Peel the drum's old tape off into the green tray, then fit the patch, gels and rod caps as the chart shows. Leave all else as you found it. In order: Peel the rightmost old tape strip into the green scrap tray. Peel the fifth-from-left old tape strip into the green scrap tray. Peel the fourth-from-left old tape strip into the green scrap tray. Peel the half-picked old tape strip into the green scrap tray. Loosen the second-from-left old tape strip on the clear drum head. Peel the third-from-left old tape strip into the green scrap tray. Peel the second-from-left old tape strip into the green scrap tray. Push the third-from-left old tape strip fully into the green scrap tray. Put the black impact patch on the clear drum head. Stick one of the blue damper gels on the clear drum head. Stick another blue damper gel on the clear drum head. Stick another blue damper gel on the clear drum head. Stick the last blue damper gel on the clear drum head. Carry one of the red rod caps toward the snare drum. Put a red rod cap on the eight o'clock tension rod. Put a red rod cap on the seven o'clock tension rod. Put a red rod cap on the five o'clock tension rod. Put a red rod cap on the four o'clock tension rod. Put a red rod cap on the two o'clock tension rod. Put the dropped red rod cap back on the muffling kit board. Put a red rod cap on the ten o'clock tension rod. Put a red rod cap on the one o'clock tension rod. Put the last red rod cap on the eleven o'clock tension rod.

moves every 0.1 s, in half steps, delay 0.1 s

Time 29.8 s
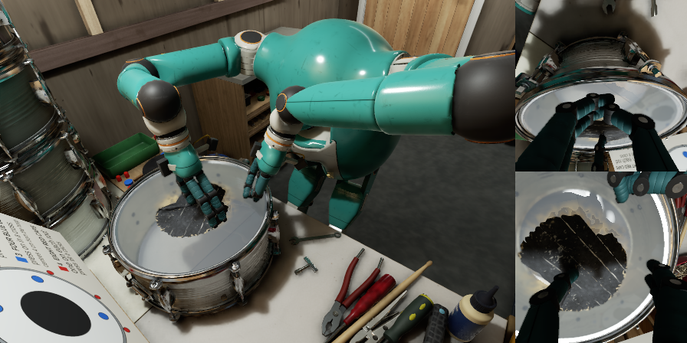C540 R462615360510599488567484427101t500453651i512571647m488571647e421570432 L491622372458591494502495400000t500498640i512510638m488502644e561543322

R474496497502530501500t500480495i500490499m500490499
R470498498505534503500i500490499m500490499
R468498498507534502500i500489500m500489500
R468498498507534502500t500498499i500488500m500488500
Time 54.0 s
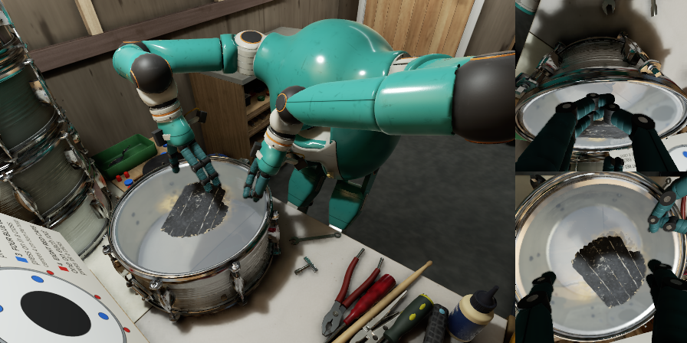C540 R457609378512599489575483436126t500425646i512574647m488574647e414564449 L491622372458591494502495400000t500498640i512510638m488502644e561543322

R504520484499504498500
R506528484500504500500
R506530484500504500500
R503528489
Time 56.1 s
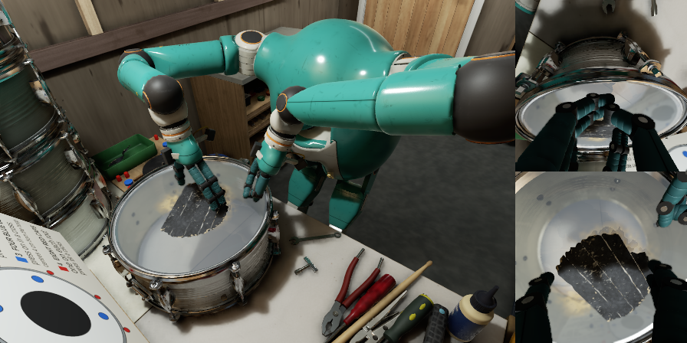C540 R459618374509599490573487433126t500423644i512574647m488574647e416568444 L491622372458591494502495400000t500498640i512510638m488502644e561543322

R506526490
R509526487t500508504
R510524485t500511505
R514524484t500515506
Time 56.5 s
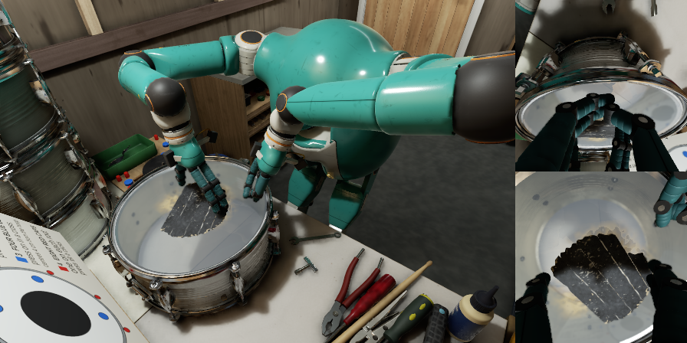C540 R461619372508599491573488433126t500416642i512574647m488574647e417569441 L491622372458591494502495400000t500498640i512510638m488502644e561543322

R516522483t500519508
R518522481t500523509
R519522478t500527511
R521522478t500532513
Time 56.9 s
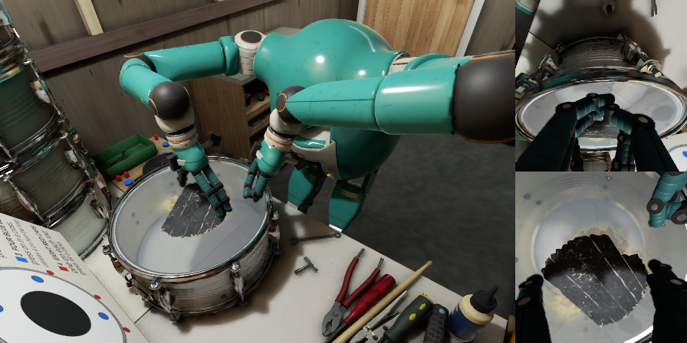C540 R463620370508599491573488433126t500410638i512574647m488574647e418569439 L491622372458591494502494400000t500498640i512510638m488502644e561543322

R523524477t500535514
R525524477t500540515
R526522474t500545516
R524524475t500548516
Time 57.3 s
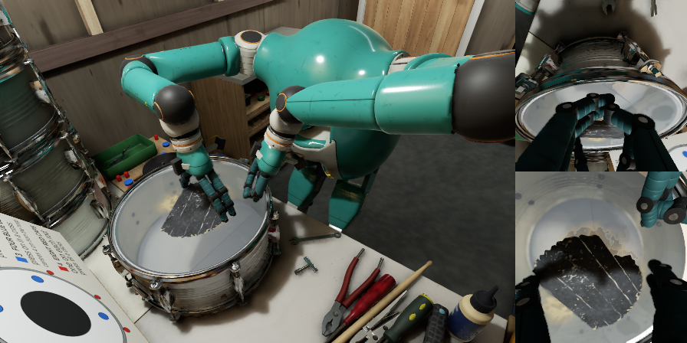C540 R465621368507599492573490432126t500408636i512574647m488574647e420569435 L491622372458591494502494400000t500498640i512510638m488502644e561543322

R526524474t500553517
R523524477
Rt500552516
hold
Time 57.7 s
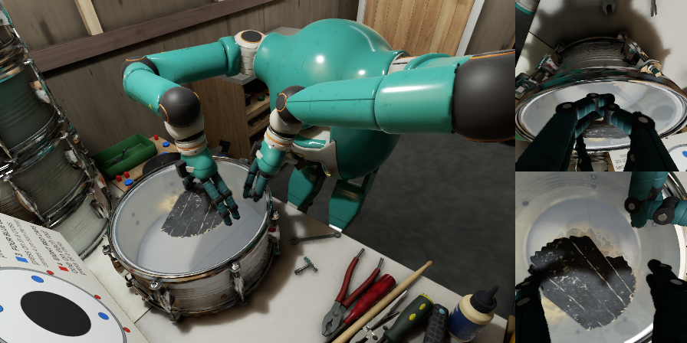C540 R467621366505600493573491432126t500409637i512574647m488574647e421569432 L491622372458591494502494400000t500498640i512510638m488502644e561543322

hold
hold
R518524481t500551516
R521524478
R523524477
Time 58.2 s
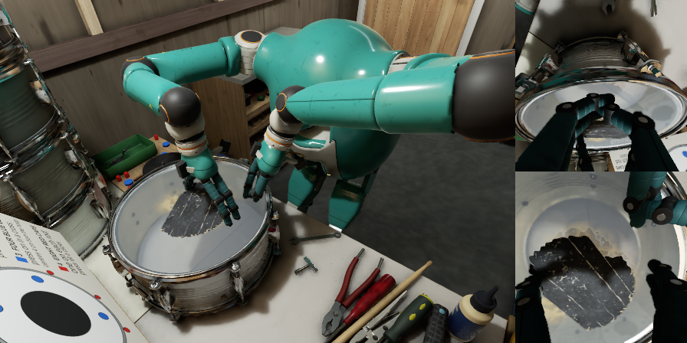C540 R467621366505600493573492432126t500409637i512574647m488574647e421569431 L491622372458591494502494400000t500498640i512510638m488502643e561543322

hold
hold
hold
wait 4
R519514480
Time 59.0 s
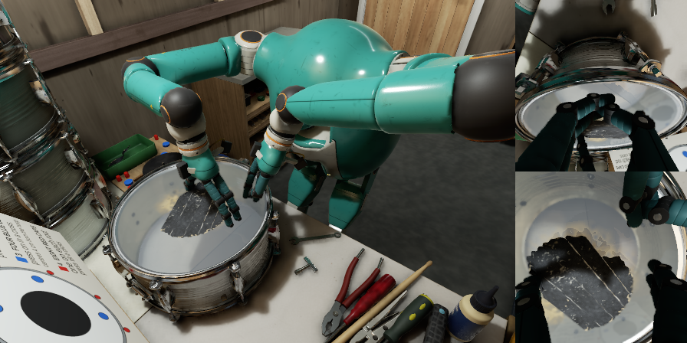C540 R468621366505600493573492432126t500408636i512574647m488574647e422569431 L491622372458591494502494400000t500498640i512510638m488502644e561543322

R521504480
R521494480
R521488480
R515488488
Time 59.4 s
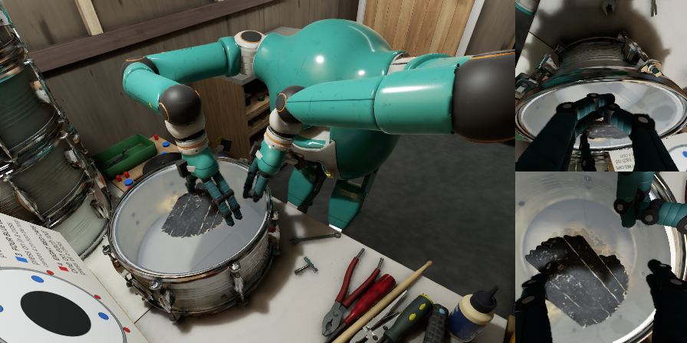C540 R469619364507599492573489432126t500421644i512574647m488574647e422569430 L491622372458591494502494400000t500498640i512510638m488502644e561543322

R509488493t500525504
R497488497496506493500t500509501
R489490497499512496500t500490496i500496500m500496500
R482494497502520499500t500487493i500488500m500488500
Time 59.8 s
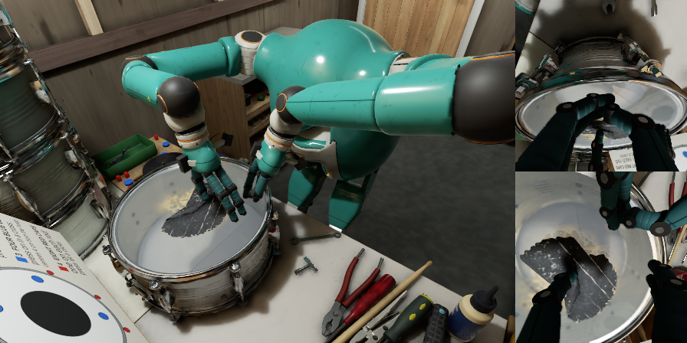C540 R471615363511599489572484432101t500456653i512574647m488574647e422568431 L491622372458591494502495400000t500498640i512510638m488502644e561543322

R474496497502528501500i500488500
R470498498503532503500t500498496i500489499m500490499
R468500498505534503500t500503498i500489499m500490499
R468500496507536502500i500489500m500489500
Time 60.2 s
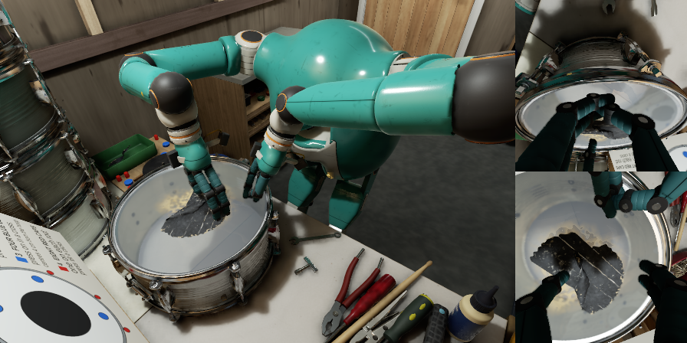C540 R466613363508599488557486419099t500445646i512561647m488562647e421566432 L491622372458591494502495400000t500498640i512510638m488502644e561543322

R468500496507536502500t500504500i500488500m500488500
R468500498507534502500t500504500i500487500m500488500
R468500498507534502500t500505500i500495500m500489500e499486504
R468498496507534502500t500506500i500495500m500495500
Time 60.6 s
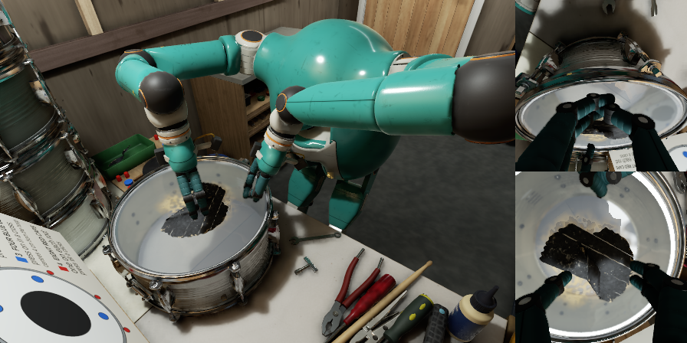C540 R459613363503600491534491406080t500450646i512547646m488548647e421565433 L491622372458591494502495400000t500498640i512510638m488502644e561543322

R468498496506536500500t500503500i500499500m500499500
R468500498506536500500t500504500i500492500m500494500
R468500496506534500500t500499500i500498500m500498500
R470498496506532500500t500503500m500499500
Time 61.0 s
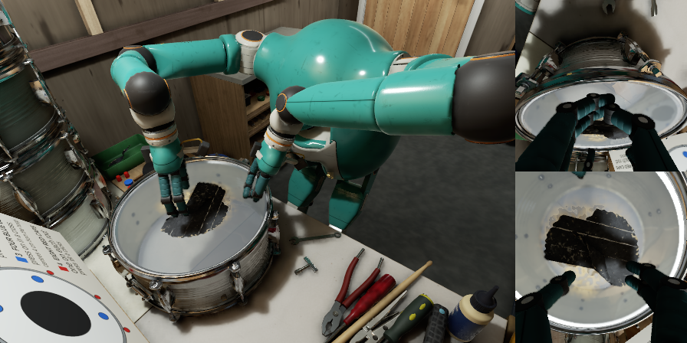C540 R453612363500600495507495400070t500455646i512542646m488542647e421563434 L491622372458591494502495400000t500498640i512510638m488502644e561543322

R472500497506530500500
R479500498504524501500
R484500496502516499500
R491502496502508499500
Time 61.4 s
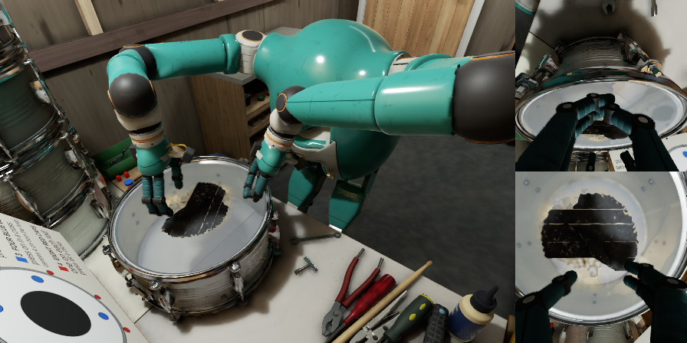C540 R447611363499600499485499401067t500457646i512541646m488540647e421562433 L491622372458591494502495400000t500498640i512510638m488502644e561543322

hold
hold
R498502499
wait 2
R503504497500492500500t500504500i500497500m500498500
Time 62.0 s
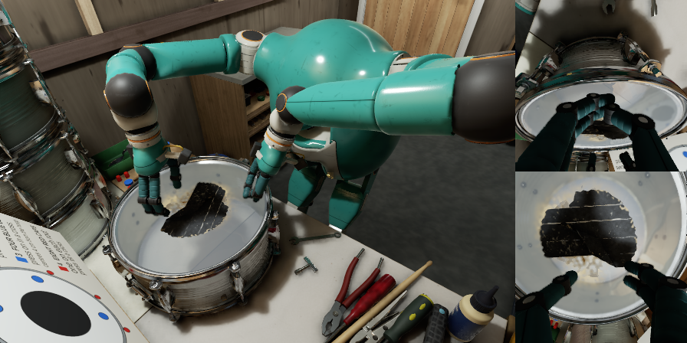C540 R446611363500600500481500402066t500457646i512541646m488541647e421562433 L491622372458591494502495400000t500498640i512510638m488502644e561543322

R510504497498480501500t500507500i500495500m500495500
R516504498496468499500t500503500i500497500m500498500
R523506500494456500500t500509499i500493500m500493500
R527506499494446500500t500499500i500501500m500501500e497502505
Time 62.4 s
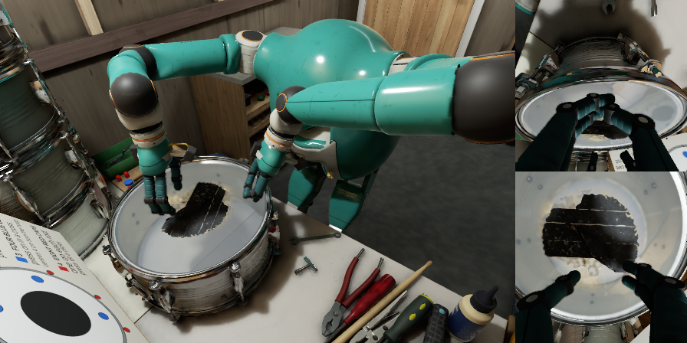C540 R448611363500600498495498400058t500462646i512538646m488538647e421563433 L491622372458591494502495400000t500498640i512510638m488502644e561543322

R531506500493440498500m500501500e499502502
R533506499493438498500i500503500e497510503
R533508499493438496500e498512501
R531510500493438496500e498512501
